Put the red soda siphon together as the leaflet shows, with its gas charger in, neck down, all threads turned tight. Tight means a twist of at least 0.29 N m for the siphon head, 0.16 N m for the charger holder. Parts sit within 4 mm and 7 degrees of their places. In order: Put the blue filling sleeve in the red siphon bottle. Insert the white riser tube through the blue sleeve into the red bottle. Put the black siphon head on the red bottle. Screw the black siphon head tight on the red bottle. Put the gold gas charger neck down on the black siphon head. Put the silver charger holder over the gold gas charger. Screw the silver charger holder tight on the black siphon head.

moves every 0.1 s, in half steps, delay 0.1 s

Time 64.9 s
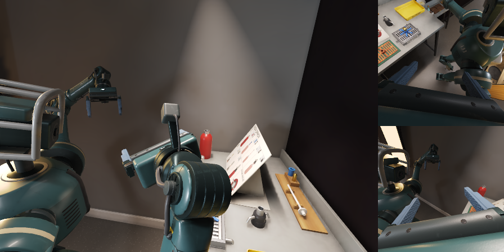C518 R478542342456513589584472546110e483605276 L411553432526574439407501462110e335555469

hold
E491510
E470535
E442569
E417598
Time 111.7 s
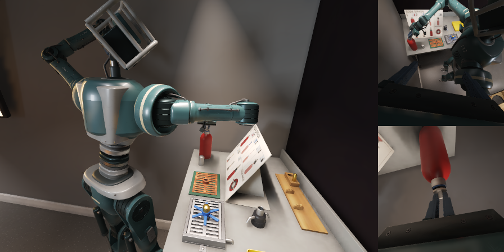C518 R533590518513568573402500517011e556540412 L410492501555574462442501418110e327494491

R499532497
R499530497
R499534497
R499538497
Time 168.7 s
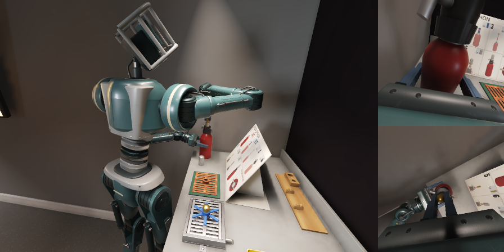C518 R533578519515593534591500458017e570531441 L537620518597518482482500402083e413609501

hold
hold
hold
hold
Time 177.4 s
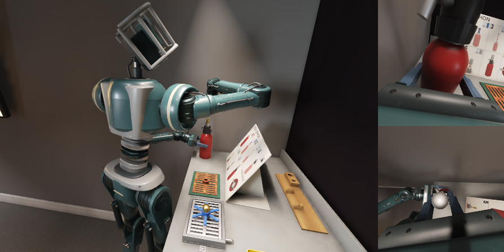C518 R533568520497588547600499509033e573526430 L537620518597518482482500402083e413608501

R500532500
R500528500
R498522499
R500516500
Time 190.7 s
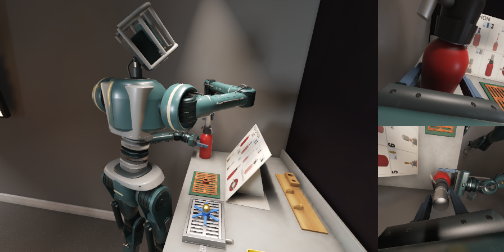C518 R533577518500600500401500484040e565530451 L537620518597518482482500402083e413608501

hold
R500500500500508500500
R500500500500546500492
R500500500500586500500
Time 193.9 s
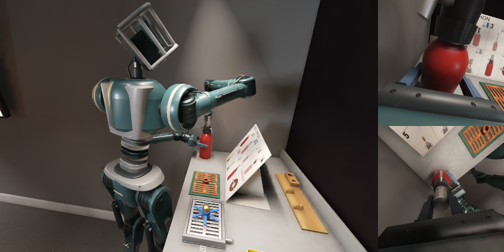C518 R533578518499600500431500427033e564518449 L537620518597518482482500402083e413608501

hold
hold
R499500497500500500511
hold
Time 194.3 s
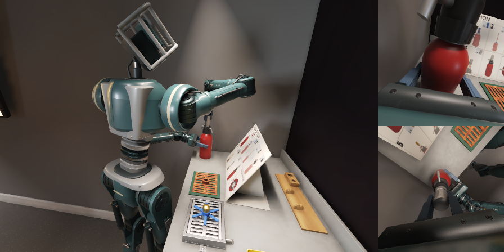C518 R533578518500600500425500434033e563518450 L537620518597518482482500402083e413608501

hold
hold
R499498502500476500500
R499498502500432500500
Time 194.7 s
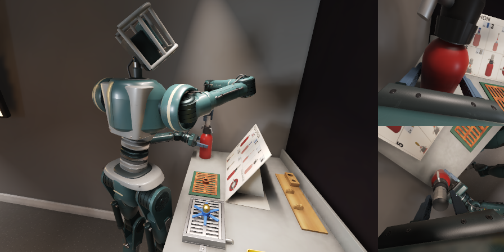C518 R533578518500600500426500433044e563518449 L537620518597518482482499402083e413608501

R500500500498402499500
R501502498498394499500
R500500500500392500500
R500500500500392500500
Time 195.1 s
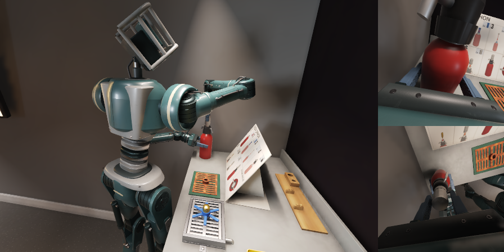C518 R533578518500600499489499401044e564520450 L537620518597518482482499402083e413608501

R500500500500392500500
R500500500500392500500
R500500500500392500500e502506501
R500500500498392499500
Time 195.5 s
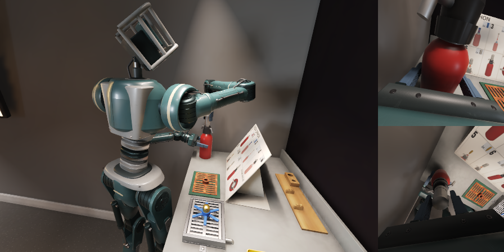C518 R533578518500600500565500424044e564523450 L537620518597518482482500402083e413608501

R500500500500392500500
R498500499499390502500
R498500499497392501500
R500500500500392500500
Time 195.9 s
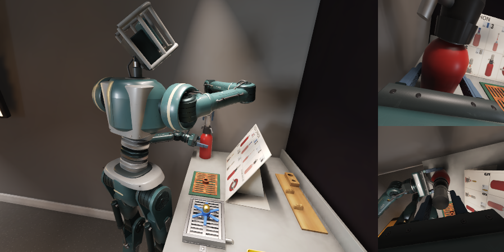C518 R533578518500600500600500495044e565525450 L537620518597518482482499402083e413608501

R500500500500392500500e501502498
R500500500500392500500
R500500500500392500500
R500500500500392500500
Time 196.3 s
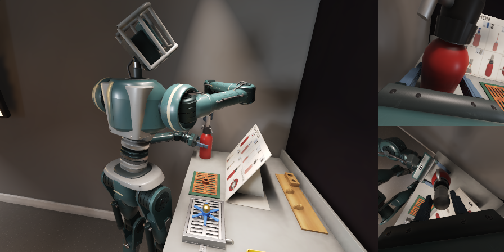C518 R533578518500600500572500570044e565526450 L537620518597518482482499402083e413608501

R500500500498392499500
R498500499498392499500
R498498499499392502500
R500500500499390502500e500500500
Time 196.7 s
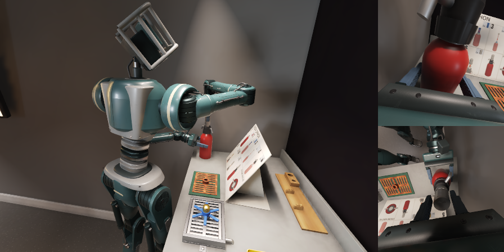C518 R533578518500600500499500600044e565528451 L537620518597518482482499402083e413608501

R502500501500390500500
R500500500500392500500
R498500499498392499500
R500500500498392499500
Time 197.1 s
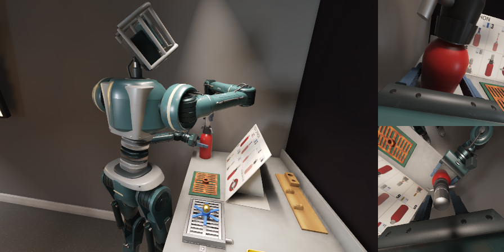C518 R533578518500600500433500574044e565529450 L537620518597518482482500402083e413608501

R500500500500392500500
R500500500499392502500
R500500500500416500500
R498500499500460500500
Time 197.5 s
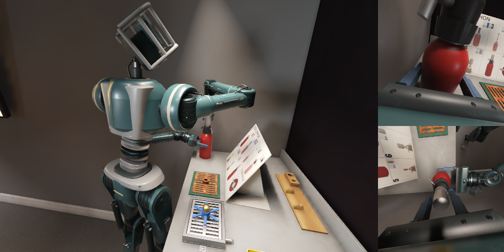C518 R533578518500600500400500494044e565530451 L537620518597518482482500402083e413608501

hold
hold
R500500500500500500483
hold
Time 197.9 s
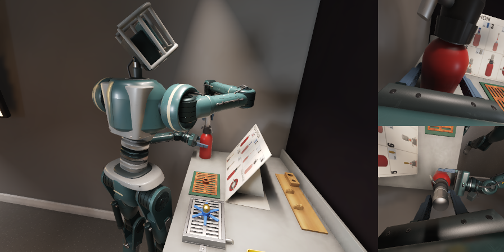C518 R533578518500600500401500484044e565531451 L537620518597518482482499402083e413608501

hold
hold
R500500500500524500500
R500500500500568500492e501492498
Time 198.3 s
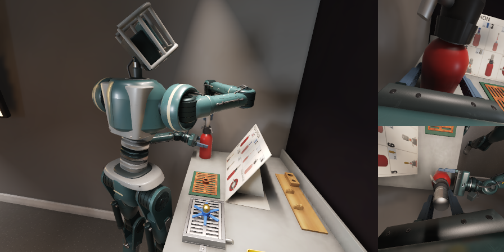C518 R533578518500600500401500486033e565531451 L537620518597518482482500402083e413608501

R500500500500598500500
R500500500501608498500
R500500500501610498500
R500500500501608498500
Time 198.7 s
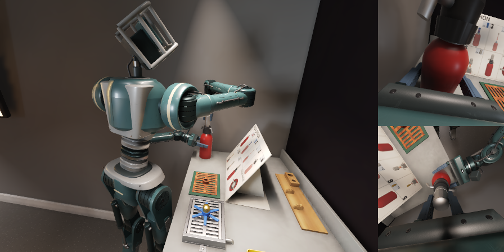C518 R533578518500600500416500555033e565529451 L537620518597518482481500402083e413608501

R500500500501608498500e498488499
R501500498501608498500
R501500498500608500500
R503500499500608500500
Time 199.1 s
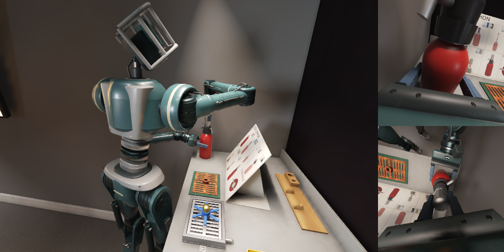C518 R533578518500600500483500598033e565528450 L537620518597518482481500402083e413608501

R503500499498608499500
R501500498498610499500
R501500498498610499500e497486501
R501500498498608499500
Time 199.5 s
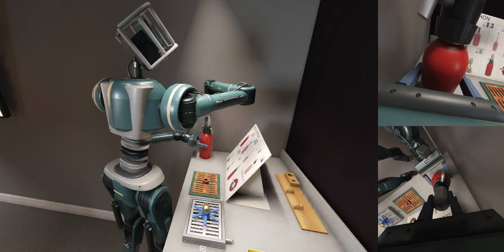C518 R533578518500600500560500580033e565527450 L537620518597518482481500402083e413608502

R501500498498608499500
R501500498500608500500
R501500498500608500500
R501500498500608500500
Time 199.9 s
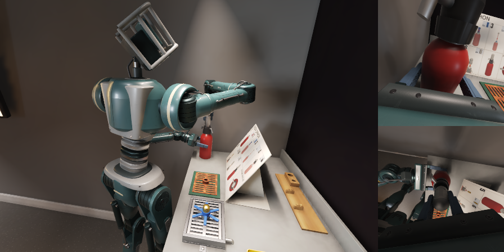C518 R533578518500600500599500511033e565525450 L537620517597518482481500402083e413608501

R500500500498610499500e498488499
R498500499499610497500
R499500497499608497500
R501500498500608500500
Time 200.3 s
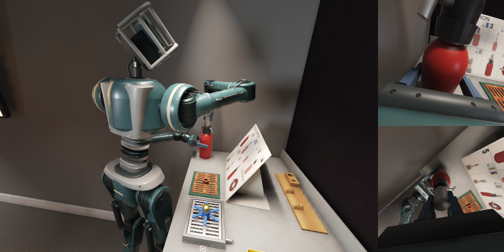C518 R533578518500600500576500435033e564524450 L536620518597518482481500402083e413608501

R501500498500608500500
R500500500499608497500e496484500
R498500499499608497500
R499500497498610499500
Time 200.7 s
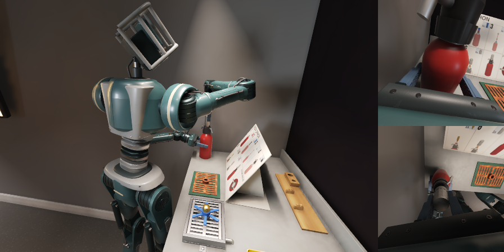C518 R533578518500600500505500400033e564522450 L537620518597518482481500402083e413608501

R501500498500608500500
R501500498500608500500
R500500500498584499500
R500500500498542499500
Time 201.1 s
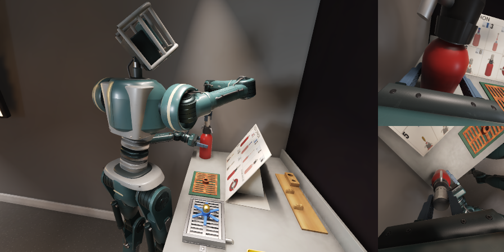C518 R533578518500600500438500422033e564520450 L537620518597518482481500402083e413608501

hold
hold
hold
R498500499500500500511
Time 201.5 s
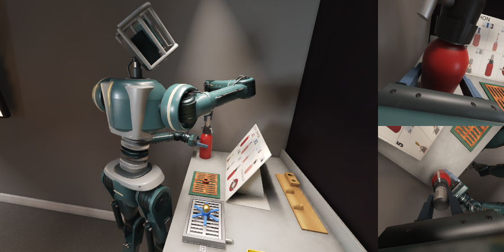C518 R533578518500600500424500434033e564519450 L537620518597518482482500402083e413608501

hold
hold
hold
R500500500500474500500
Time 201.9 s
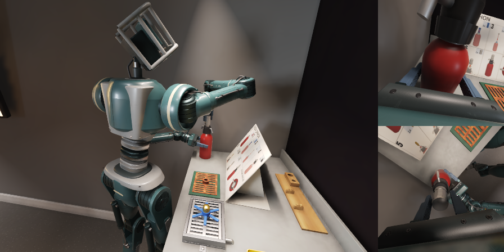C518 R533578518500600500424500435044e564519450 L537620518597518482482500402083e413608501

R500500500500432500500e500500500
R500500500498404499500
R500498500498394499500
R500500500500392500500
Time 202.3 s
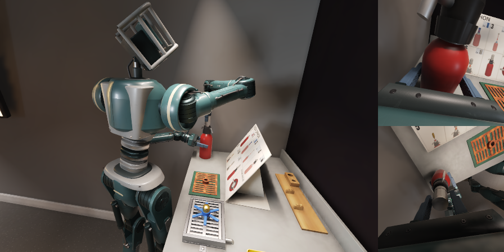C518 R533578518500600499468500405044e564520450 L537620518597518482482500402083e413608501

R500500500500392500500
R500500500500392500500
R500500500499394502500
R500500500499392502500
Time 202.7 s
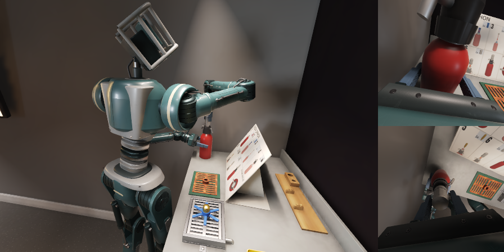C518 R533578518500600500547500412044e564522450 L537620518597518482482500402083e413608501

R500500500500392500500
R500500500500394500500e500500500
R498500499500394500500
R498500499500392500500
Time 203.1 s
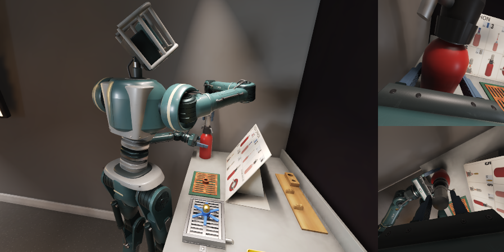C518 R533578518500600500596500473044e565524450 L537620518597518482482500402083e413608501

R500500500498392499500
R500500500500418500500
R500500500500460500500
hold
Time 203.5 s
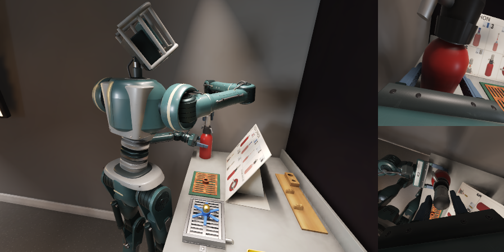C518 R533578518500600500592500539044e565526450 L537620518597518482482500402083e413608501

hold
R500500500500500500483
hold
hold
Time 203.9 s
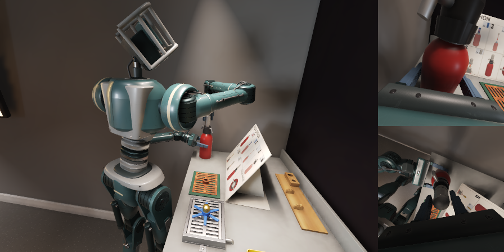C518 R533578518500600500591500541038e565526450 L537620518597518482482499402083e413608501

hold
hold
R498500499500502500492
R498500499500524500500
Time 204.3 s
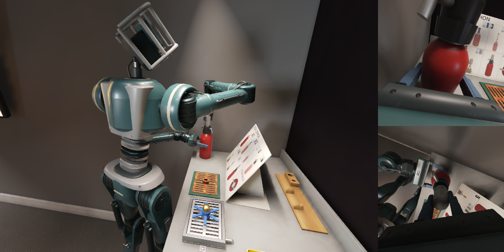C518 R533578518500600500591500540033e565526450 L537620518597518482482500402083e413608501

R500500500500564500500
R500500500500590500500
R500500500500598500500
R500500500501602498500e499486497
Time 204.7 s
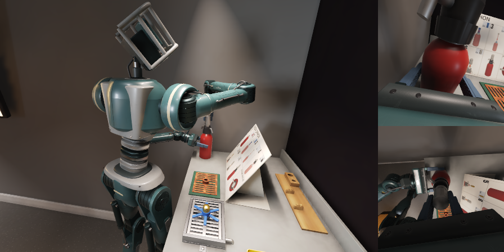C518 R533578518500600499600500501033e565526450 L537620518597518482482500402083e413608501

R500500500501602498500
R500500500501588498500
R500500500501562498500
R501500498501544498500
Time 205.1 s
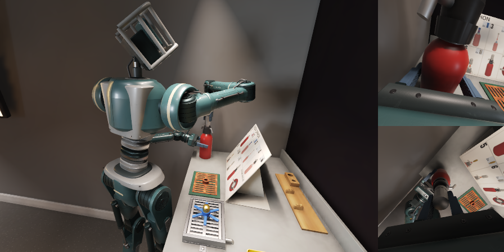C518 R533578518500600500572500430033e564524450 L537620518597518482481500402083e413608501

R501500498501540498500
R503500499500540500500
R502500501498540499500
R500500500499540497500
